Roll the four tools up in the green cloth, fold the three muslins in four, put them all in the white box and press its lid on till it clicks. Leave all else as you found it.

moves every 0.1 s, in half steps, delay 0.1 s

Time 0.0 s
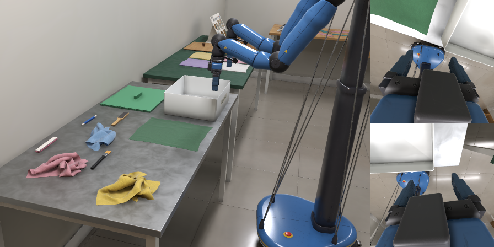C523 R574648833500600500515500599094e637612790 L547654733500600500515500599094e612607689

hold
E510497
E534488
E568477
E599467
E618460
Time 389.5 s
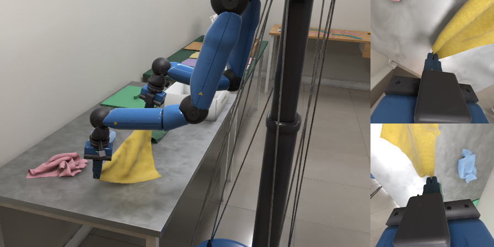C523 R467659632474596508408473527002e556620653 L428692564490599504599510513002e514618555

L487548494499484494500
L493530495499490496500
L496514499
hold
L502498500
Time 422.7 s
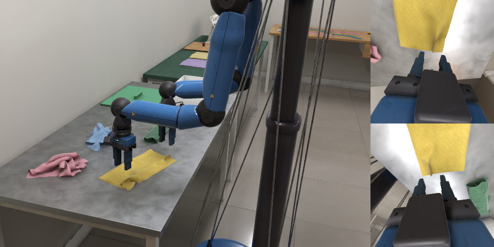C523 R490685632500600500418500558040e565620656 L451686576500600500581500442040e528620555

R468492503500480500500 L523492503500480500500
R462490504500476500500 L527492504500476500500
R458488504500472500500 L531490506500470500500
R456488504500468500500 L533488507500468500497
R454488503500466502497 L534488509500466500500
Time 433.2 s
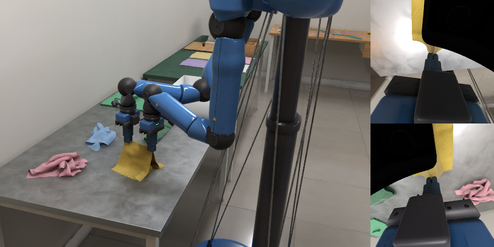C523 R451679618499600501442500418002e526629643 L476680600500600500557500582002e537639552

R489530483 L488530486
R487540480500498498500 L485540480500502500500
R484544476 L483544478
R484548476498500500500 L483548478
R485550478 L483550480
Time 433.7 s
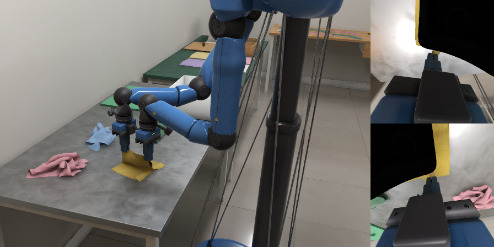C523 R447689613501600501443501418002e522627641 L472689596500600500558500582002e538639551

R487550480 L485550480
R487548480 L487548480
R489536483 L490538485
R492524489500500502512 L492524489500500500512
R497512494 L497510494
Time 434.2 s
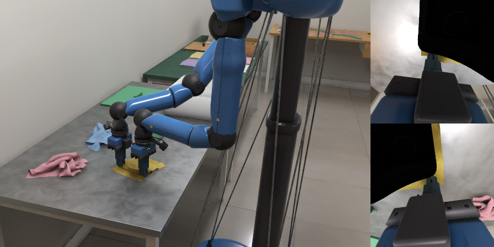C523 R444702608500600500443500418002e515621637 L469702591500600500558500581002e538639551

hold
hold
hold
L500500500
R498500500500500500514 L500500500500500500514
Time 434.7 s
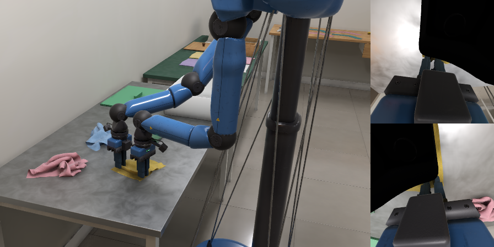C523 R444703608500600500443500418014e515621636 L469702590500600500558500581014e538639552

hold
R500498500
hold
R502500500500500500514 L500500500500500500514
hold
R500500500
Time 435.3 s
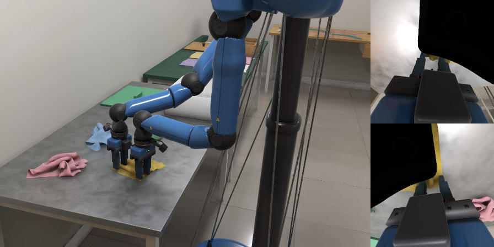C523 R444703608500600500443500418042e515620636 L469703590500600500558500581041e538639552

hold
R500498500500500500508 L500498500500500500508
R500494502 L500494500
R502488502 L502488502
R503470504 L503470504
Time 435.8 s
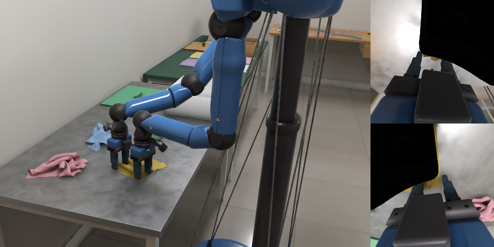C523 R443702608500600500443500418050e515621636 L468702590500600500558500581050e538639552

R505454507 L505452507
R510456513 L510456513
R517468520 L517468520
R524478529 L522476529
R528482538 L528482538
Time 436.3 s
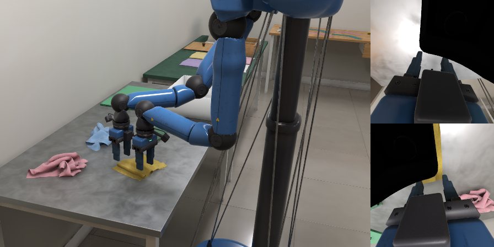C523 R446693610500600500443500418050e520625639 L471692593500600500558500581050e539639551

R528486542 L530488542
R529494544 L528492542
R527504547 L527502547
R525512547 L525512549
R525520547 L525520547
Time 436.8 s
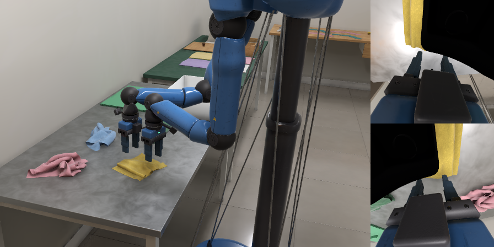C523 R453690621500600500443500418050e530631646 L478690603500600500558500581050e537639552

R523524547 L523524545
R518520538 L517520536
R512514525 L514514524
R506508511 L508508511
hold
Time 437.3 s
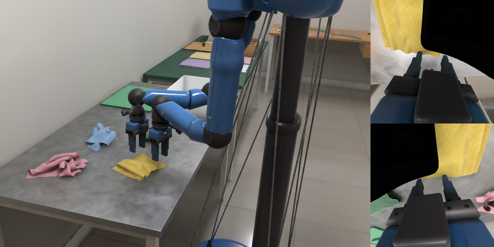C523 R459695633500600500443500418050e537634650 L484695616500600499558501582050e535639554

L500498500
hold
R502500500 L500500500
R504506501500502500500 L500506500500502502500
R507514503498504500500 L502514500500504502500
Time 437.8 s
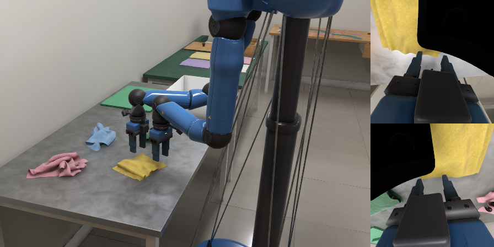C523 R459696633500600500443500418050e537634650 L484696616500600500558500581050e535639554

R507522505498506500500 L504522499498506500500
R509526505498508502500 L504526499498506500500
R509526507496508503500 L502526500498506502500
R509524507496506503500 L502524498498506502500
R507520505498506502500 L504518499498506502500
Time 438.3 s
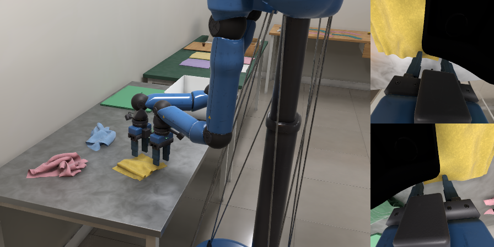C523 R461702635499600498438498422050e540635651 L485702616499600499562502578050e535639554

R506514501 L502512500
R502506500500502500500 L502506500
L500502500500500500500
R500498500
hold
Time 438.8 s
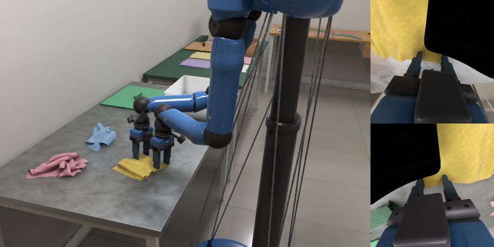C523 R462705635498600497436497424050e541636652 L485705616498600498564503577050e535639554

hold
R500500500
R500502500 L500502500
R500504500 L500506500
L500506500
R500502500500500500495 L500506500500500500495
R500504500
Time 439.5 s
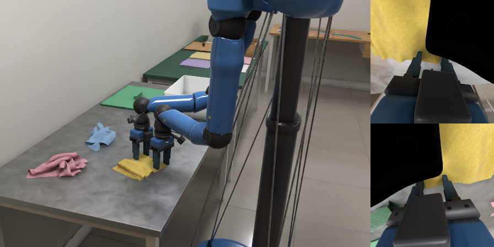C523 R462705635498600497436497424050e541635652 L485705616498600498564503577050e535639554

hold
R498506498
L500508498
hold
R498506498498500500494 L500506498500500500494
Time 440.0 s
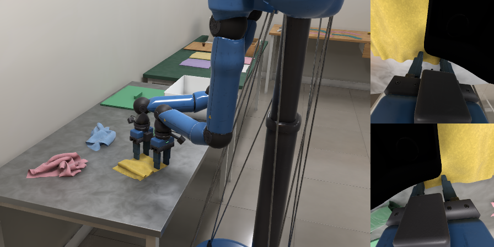C523 R462705636498600498436497424046e541635652 L485705616498600498564503577045e535639554

hold
L500508498
R498504498
R498504498500500500494 L500508498500500500494
L500506498
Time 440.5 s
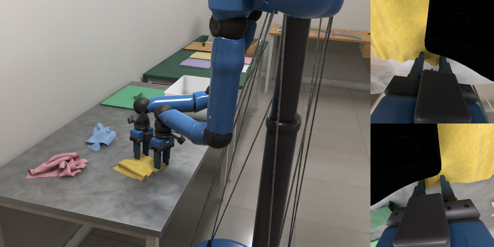C523 R462705635498600498435497424035e541635652 L485705616497600498564503577035e535639554

R500506500
hold
hold
R502506500500500500500
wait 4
R502508502
hold
hold
R502506502
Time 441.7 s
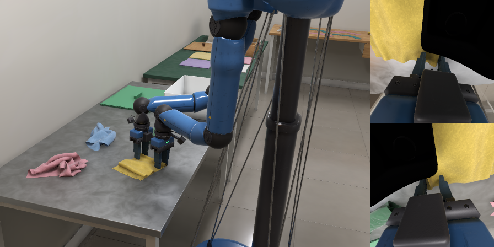C523 R462705635498600497436497424035e541635652 L485705616497600498564503577034e535639554

L500508498
hold
R502508502
L500506498
R502508502500500500495 L500506498500500498495
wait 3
R500506500 L502508500
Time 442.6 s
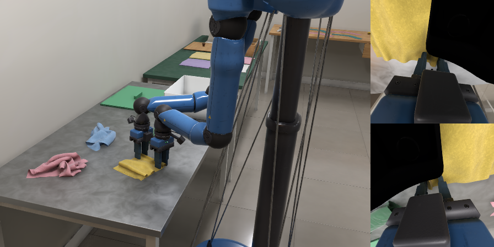C523 R462705635498600497436496424030e541635652 L485705616497600498564503577029e535639554

hold
R500508500500500500497 L502506500
R500508500500500500509
R502506502500500498497 L500508500500500500494
hold
hold
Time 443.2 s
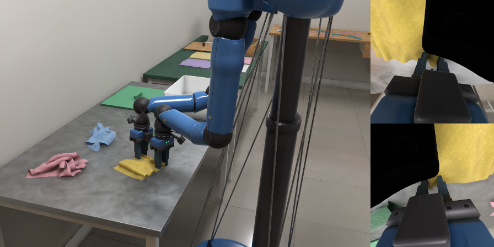C523 R462705635498600497436496424028e541635652 L485705616497600497564504577029e535639554

R500508500
L500506500
hold
R502508502500500500495 L500508500502500498495
hold
